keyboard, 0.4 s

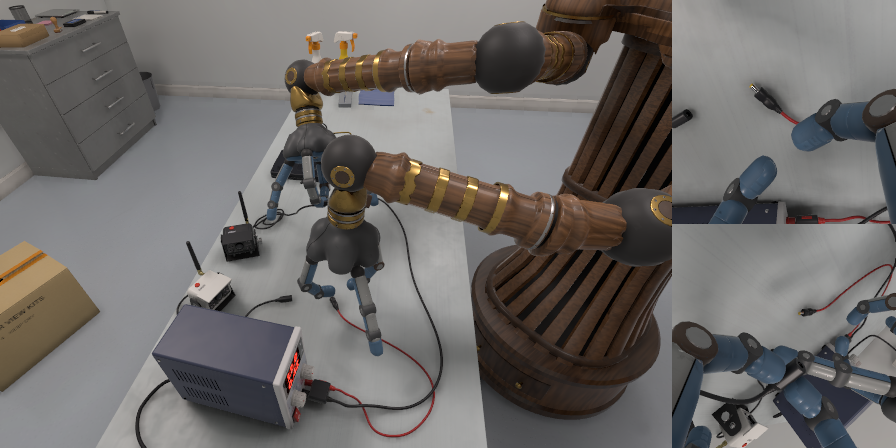R -52 529 647, 11 75 -66, -18 -64 -75, 7, tips 0 -13 162, 116 0 177, 0 14 162, -116 0 177. L -11 585 461, -7 100 -3, 92 8 39, 24, tips 0 22 163, 146 0 158, 0 -22 163, -146 0 157. Camera 654, -2 67 74, 100 4 0

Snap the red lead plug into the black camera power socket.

R> a11 s14 k10 q12 j3 x7 L> a11 f19 w12
